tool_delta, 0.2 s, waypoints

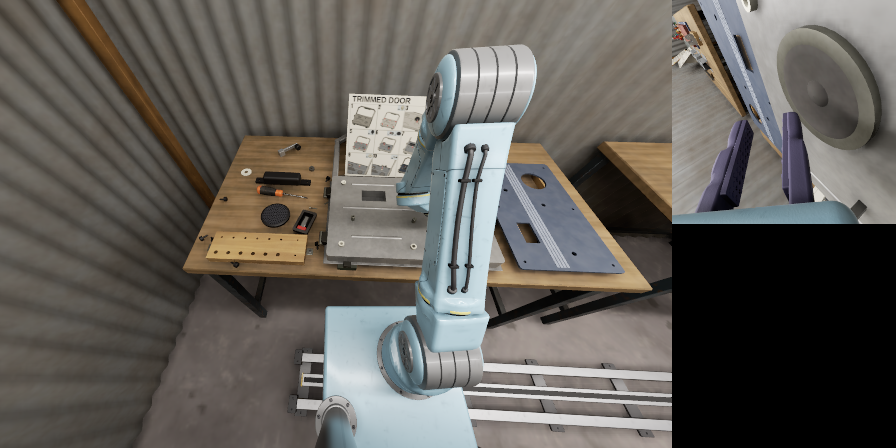R 363 554 404, 82 57 -4, -57 82 2, 26. Base. Head 0 55. Camera 664, 0 82 57, 100 0 0

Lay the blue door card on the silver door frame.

R500500500 B498456499
